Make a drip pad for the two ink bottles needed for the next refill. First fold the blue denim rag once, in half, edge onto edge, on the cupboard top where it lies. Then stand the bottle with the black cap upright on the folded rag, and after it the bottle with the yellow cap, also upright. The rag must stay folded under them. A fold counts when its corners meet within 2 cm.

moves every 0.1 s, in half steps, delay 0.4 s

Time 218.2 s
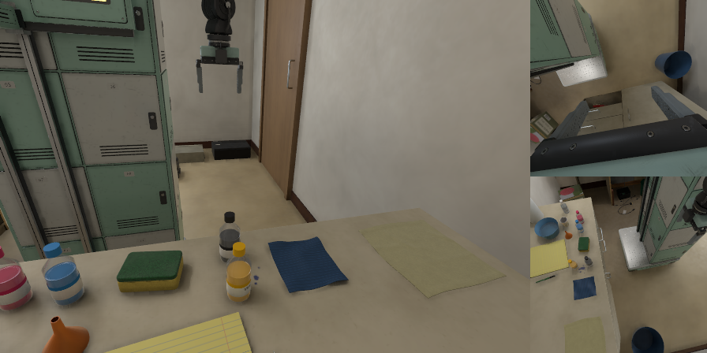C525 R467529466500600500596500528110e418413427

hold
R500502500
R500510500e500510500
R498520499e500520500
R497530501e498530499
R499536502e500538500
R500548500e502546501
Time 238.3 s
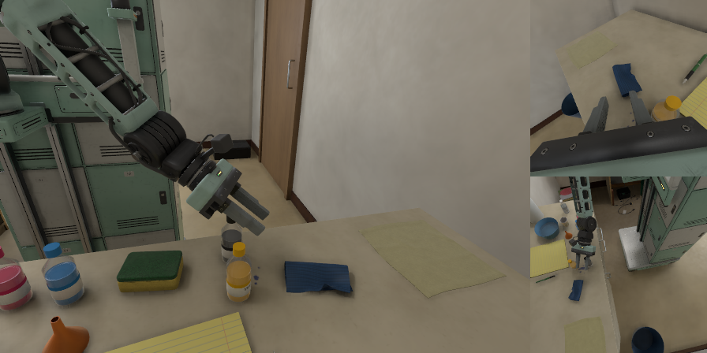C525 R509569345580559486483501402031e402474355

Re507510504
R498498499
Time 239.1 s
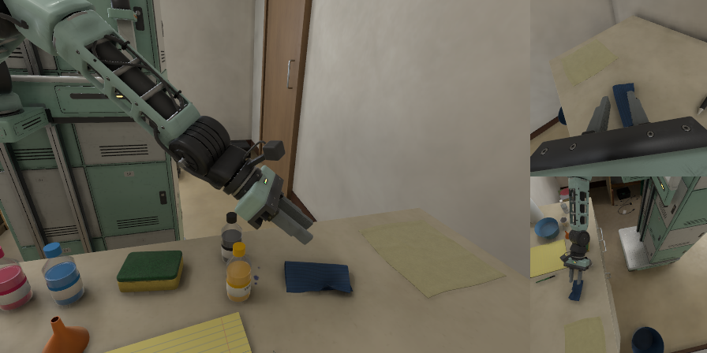C525 R524569341580559486483500402031e409484360

R424482522
R412488526
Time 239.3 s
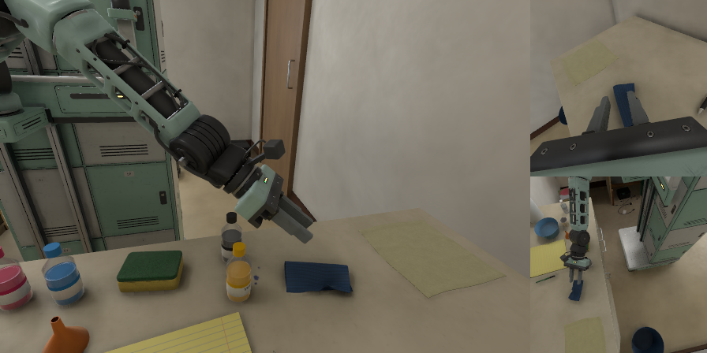C525 R524568341580559486483500402048e409482360

R407496527
R403498528e450452484
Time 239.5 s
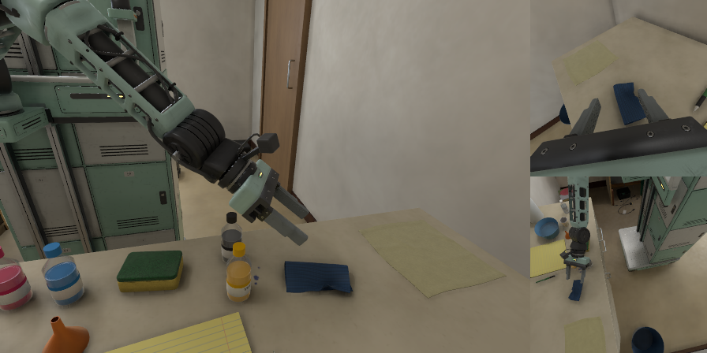C525 R520566341580559486483500402066e408480359

R407498527e451460482
R414496525e451470476
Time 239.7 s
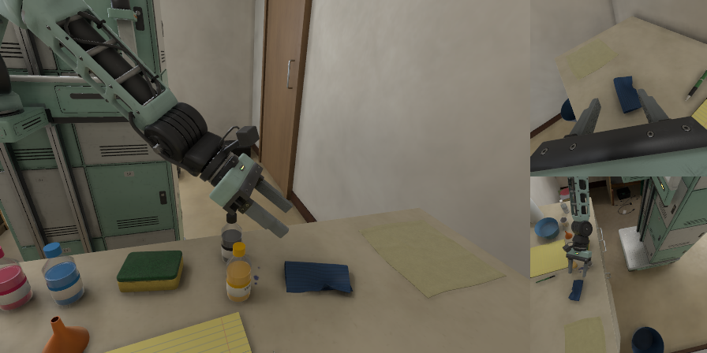C525 R512564344580559486482500402066e403474357

R431498520
R451498516
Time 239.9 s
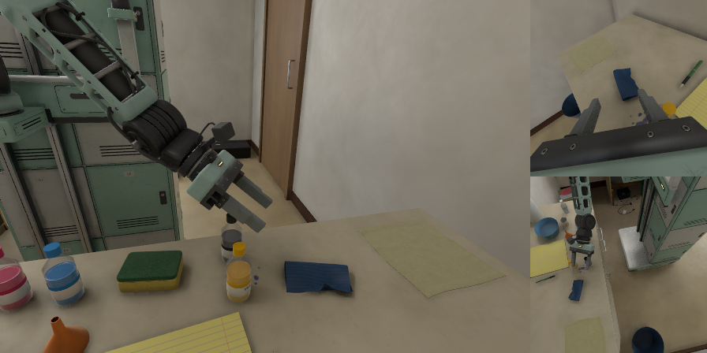C525 R503564346580559486482500402066e398469355

R474498510
hold
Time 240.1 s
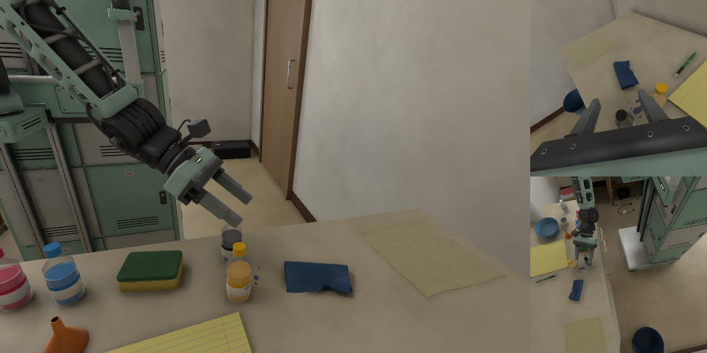C525 R493564349580559486483500402066e393465354

hold
hold
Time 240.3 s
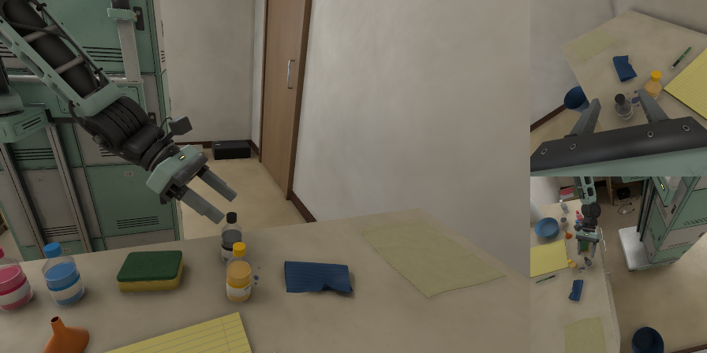C525 R487564350580559486482500402066e389462351

R504510499
R509522499
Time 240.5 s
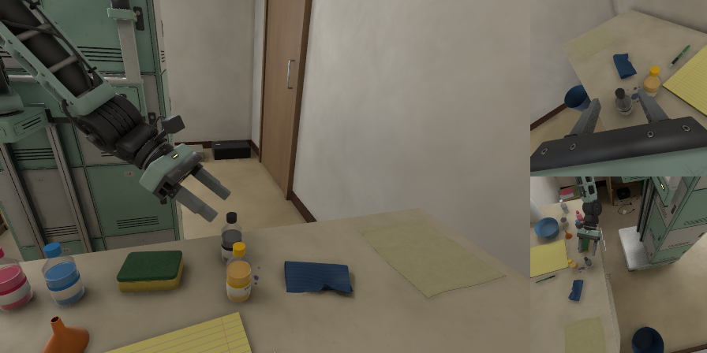C525 R485564351580559486483500402066e387461350

R518540497
R524552497
R528562497
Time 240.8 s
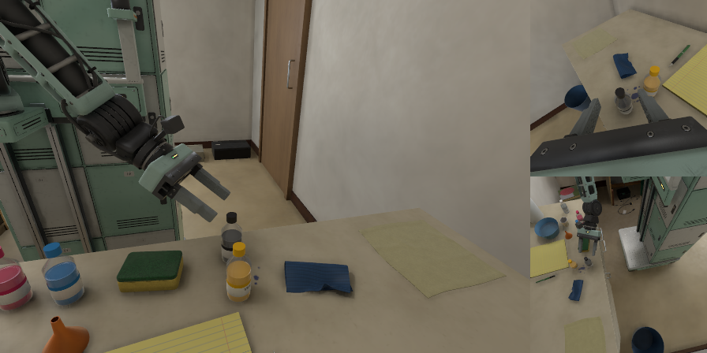C525 R485564351580559486483500402066e387461350

R528560497
R522546497
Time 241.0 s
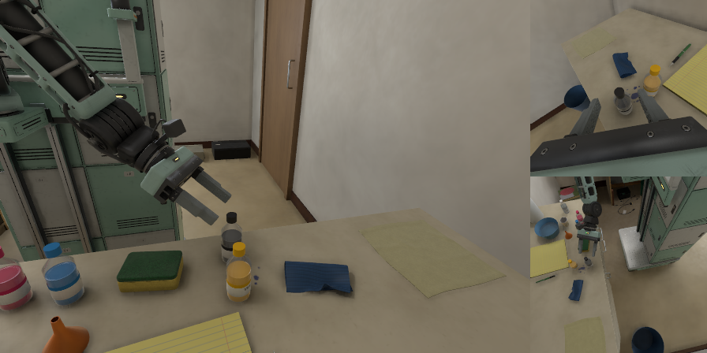C525 R485566351580559486483500402066e388463350

R515530499e520528502
R507512498e511512504
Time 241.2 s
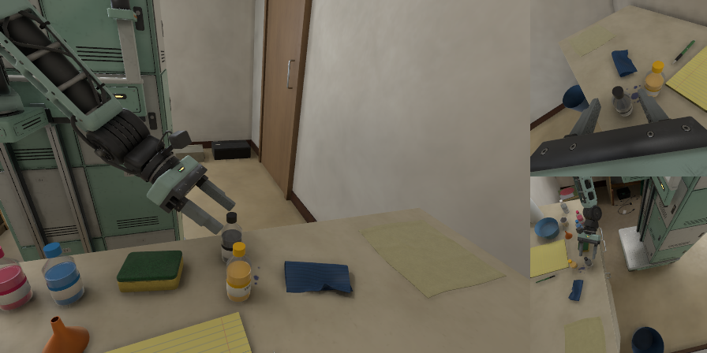C525 R488571350580559486483500402066e391468348

hold
hold
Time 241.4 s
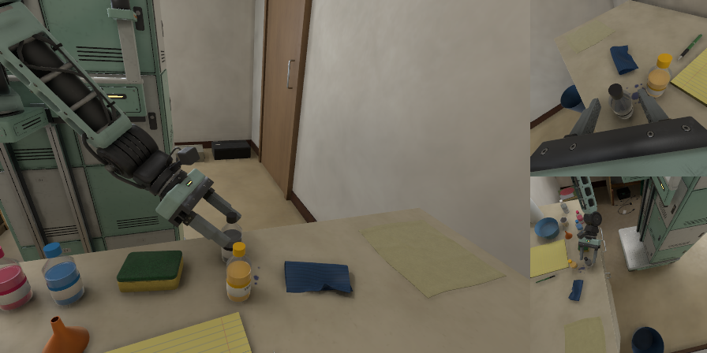C525 R491578350580559486483500402066e394475347

R499498502500500500463
hold
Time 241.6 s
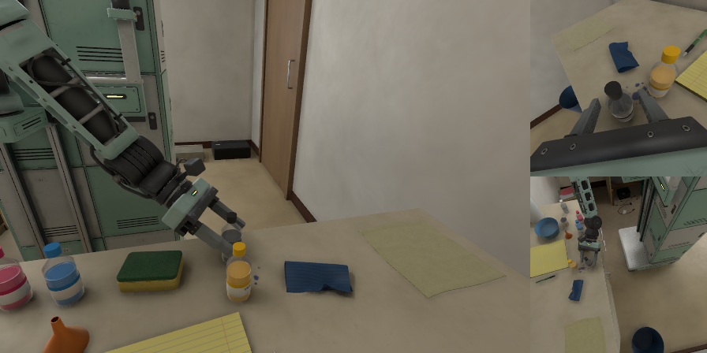C525 R493581349580559486483500402066e396478347

R499498502
hold
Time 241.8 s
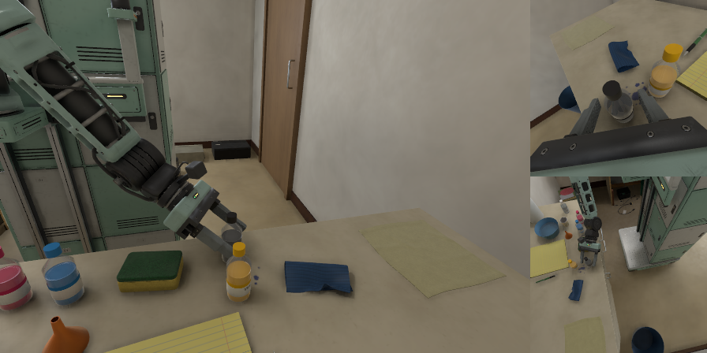C525 R493582349580559486483500402066e397479347

hold
hold
hold
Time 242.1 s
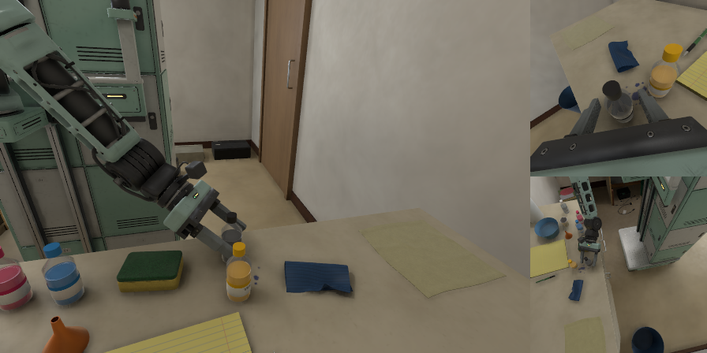C525 R493582349580559486483500402059e397479347

hold
R499486502
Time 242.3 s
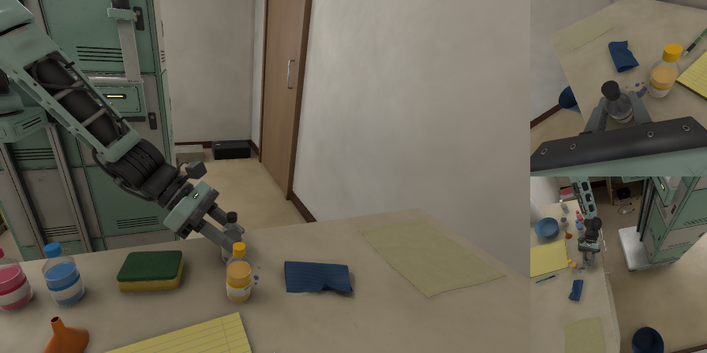C525 R493582349580559486483500402037e397479347

R499472502
R504450501
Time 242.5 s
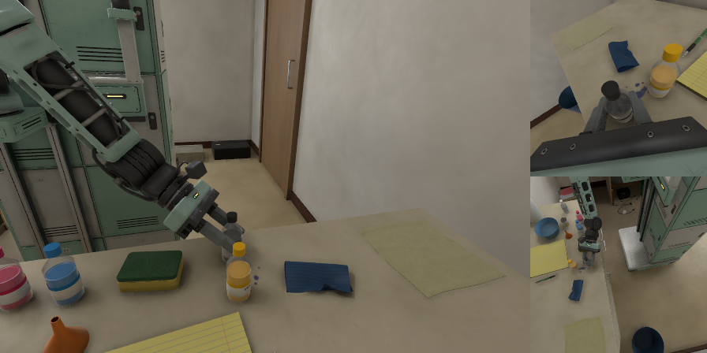C525 R493582349580559486483500402037e397479347

R511438499
R538442491
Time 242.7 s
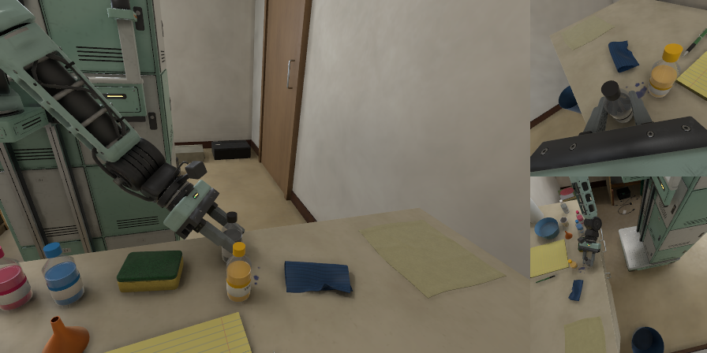C525 R493581349580559486483500402037e397478347

R566462483
R585482477
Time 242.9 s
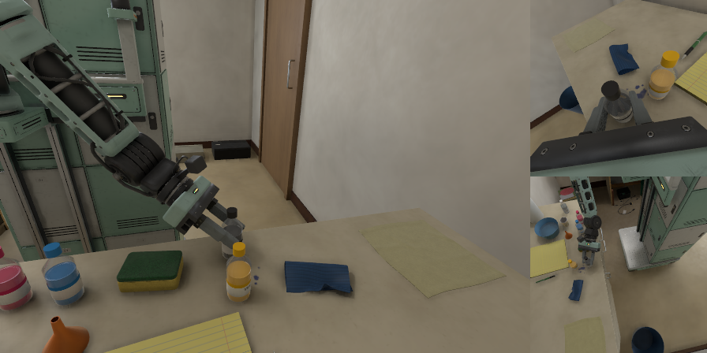C525 R493579349580559486483500402037e396477347

R590492476
R592498475
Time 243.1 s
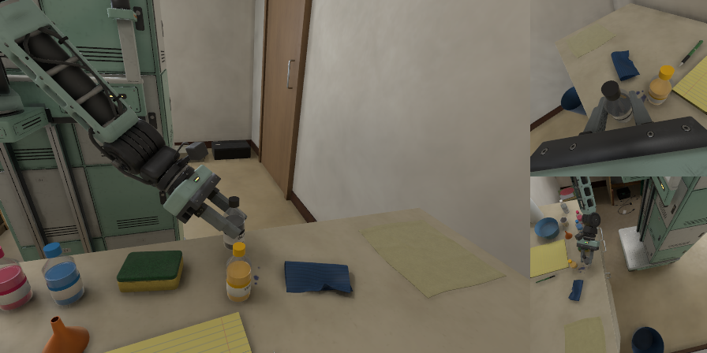C525 R495572349580559486483500402037e395472349

R591498477
R590502476
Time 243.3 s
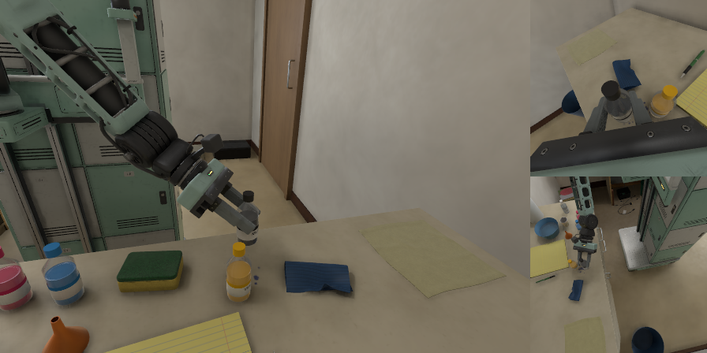C525 R503569347579559486483500401037e396472351

R587504478
R583506478
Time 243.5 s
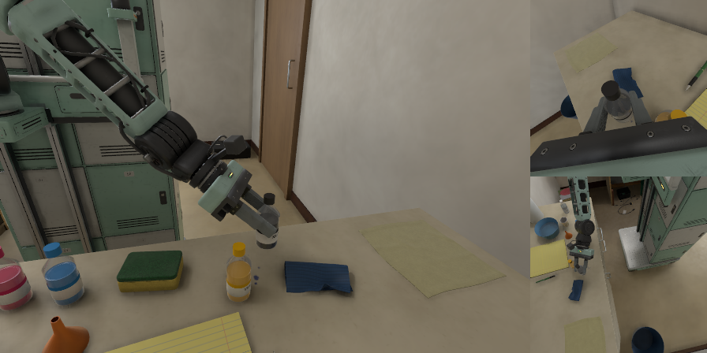C525 R512569344579559486483500401037e401475353

R574506480
R553506486
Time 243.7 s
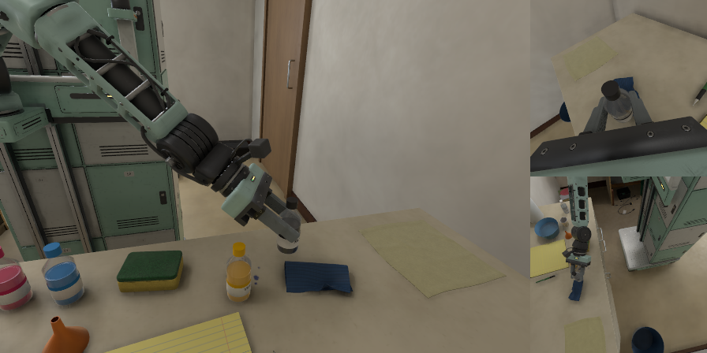C525 R523569341579559486483500401037e409484358

R532504491
R516500497
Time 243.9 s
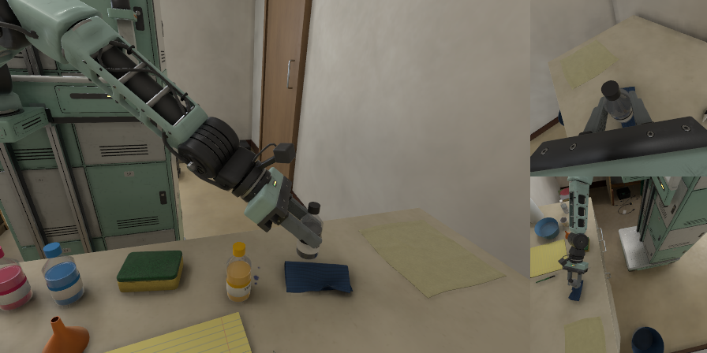C525 R530570339579559487483500401037e411487360

hold
hold
